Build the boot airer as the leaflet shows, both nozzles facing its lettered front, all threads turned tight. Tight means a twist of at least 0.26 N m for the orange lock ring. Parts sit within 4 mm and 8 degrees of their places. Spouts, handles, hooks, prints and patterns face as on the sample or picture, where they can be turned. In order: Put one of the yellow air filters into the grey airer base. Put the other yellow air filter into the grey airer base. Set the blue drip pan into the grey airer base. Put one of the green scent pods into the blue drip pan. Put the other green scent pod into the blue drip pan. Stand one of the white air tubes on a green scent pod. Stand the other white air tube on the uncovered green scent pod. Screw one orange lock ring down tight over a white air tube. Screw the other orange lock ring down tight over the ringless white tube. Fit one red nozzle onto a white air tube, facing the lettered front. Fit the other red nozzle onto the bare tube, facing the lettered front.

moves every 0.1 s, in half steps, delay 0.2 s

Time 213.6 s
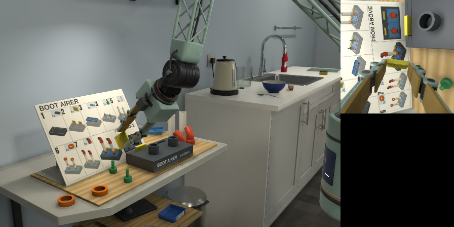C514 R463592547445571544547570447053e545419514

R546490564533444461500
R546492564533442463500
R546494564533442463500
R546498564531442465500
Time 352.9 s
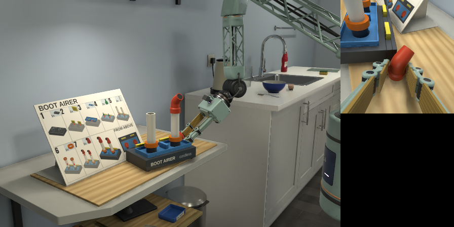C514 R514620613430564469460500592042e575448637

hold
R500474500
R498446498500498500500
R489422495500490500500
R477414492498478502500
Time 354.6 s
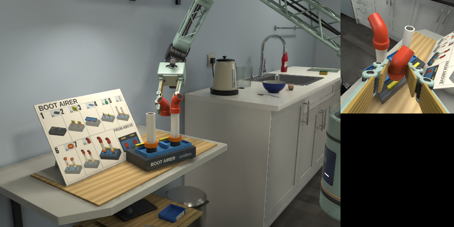C514 R495579600491560420401500511042e561440617

R463470449496432500500
R467474449498432500500
R469476447500432500500
R473478442500432500500
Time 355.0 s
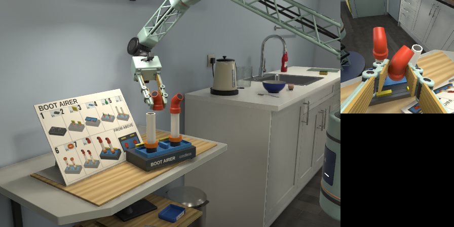C514 R486572591531559426408500461042e542453603

R478480440502432500500
R484482437502430502500
R490488435502434504500
R498496430502442504500
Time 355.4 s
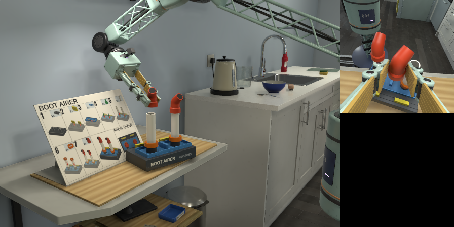C514 R480566580562561451438500421042e526462582

R502506438502458502500
R506518455500478502500
R506518477498492502500
R503508492
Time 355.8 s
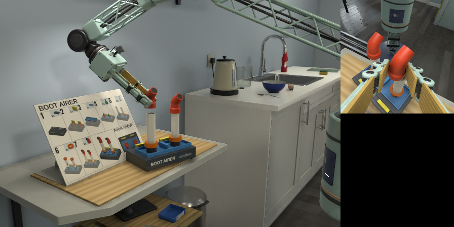C514 R479565566575564481476500403042e520460559

hold
hold
hold
R500502500500500498500
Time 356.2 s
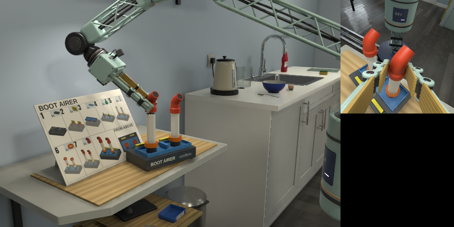C514 R480567563575564484479500402042e520459556

R498506500502500498500
R498508500502500498500
R500510500
R500512500
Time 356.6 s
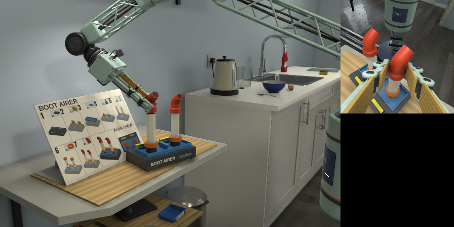C514 R480568563575564484479500402042e520460556

R500512500
R500512500
R500512500
R500512500
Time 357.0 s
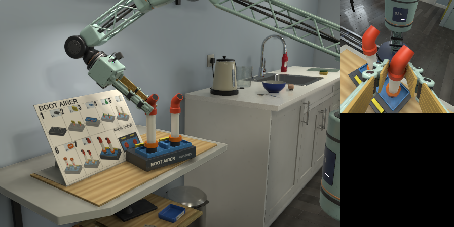C514 R480570563576564484479500402042e519462556

R500512500
R500512500
hold
hold
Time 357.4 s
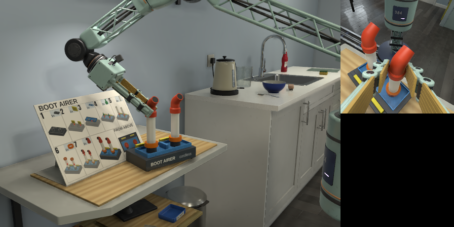C514 R480573563576563484479500402042e518463556

R500508500
R500510500
R502514500
R502518500
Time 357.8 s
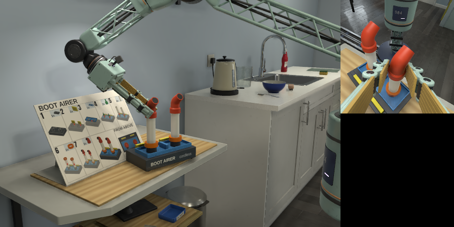C514 R480573563576563484479500402042e518464556

hold
R502518500
hold
hold
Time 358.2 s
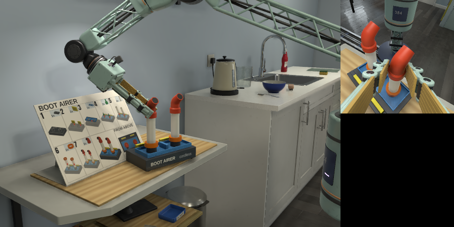C514 R480573563576563484479500402042e518465556

R502512500
R500508500500500502533
R500506500
hold
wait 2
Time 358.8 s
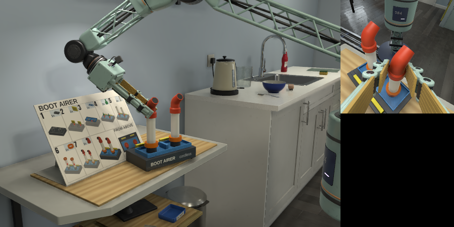C514 R480573563576563484479500402042e518465556

hold
hold
hold
R492498503500500502500
